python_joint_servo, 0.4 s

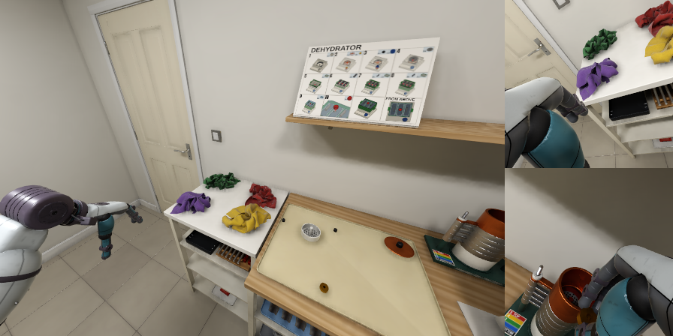R joints 58 72 -30 75 69 -66 8, 709 -744 294, 5 1 -100, 97 -23 4, 20, tips 22 36 153, 33 75 155, 9 77 155. L joints -9 46 43 131 53 -91 15, 418 551 212, 0 0 -100, -98 -18 0, 119, tips 21 14 152, 30 -130 154, 6 -130 154. Torso joints 555. Base. Camera 135 22 683, 86 22 -47, 25 -97 0
right.servo_j([1.020, 1.263, -0.526, 1.310, 1.204, -1.153, 0.146])
right.gripper.move(0.020)
right.move_thumb(0.022, 0.036, 0.153)
right.move_index(0.033, 0.075, 0.155)
right.move_middle(0.009, 0.077, 0.155)
left.servo_j([-0.162, 0.802, 0.750, 2.292, 0.925, -1.591, 0.257])
left.gripper.move(0.119)
left.move_thumb(0.021, 0.014, 0.152)
left.move_index(0.030, -0.130, 0.154)
left.move_middle(0.006, -0.130, 0.154)
torso.move(0.555)
base.move(0.000, 0.000, 0.000)

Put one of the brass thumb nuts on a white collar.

right.servo_j([1.130, 1.163, -0.524, 1.027, 1.164, -1.134, -0.062])
right.gripper.move(0.005)
right.move_thumb(0.023, 0.047, 0.151)
right.move_index(0.033, 0.071, 0.153)
right.move_middle(0.009, 0.072, 0.153)
left.servo_j([-0.162, 0.802, 0.751, 2.291, 0.925, -1.591, 0.256])
